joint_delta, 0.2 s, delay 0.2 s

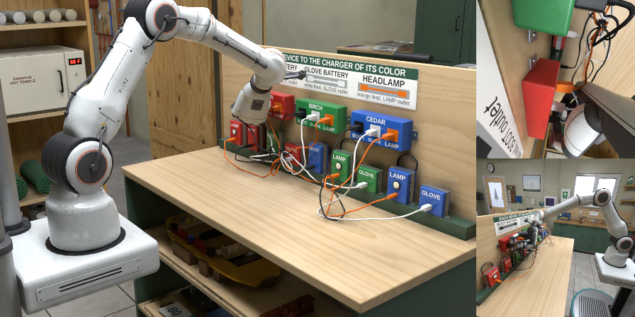R joints -9 31 86 43 64 76, 752 320 206, 40 92 -4, -17 3 -99, 0, tips 20 55 153, 26 80 157, 9 64 89, -15 61 80, -31 59 72. Torso joints 517. Base. Camera -312 -1111 570, 55 78 -30, 81 -58 -2

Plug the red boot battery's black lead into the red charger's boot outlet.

R504500498493510488500t505495501i500504499m499501512r500497512l501497508 B501500500
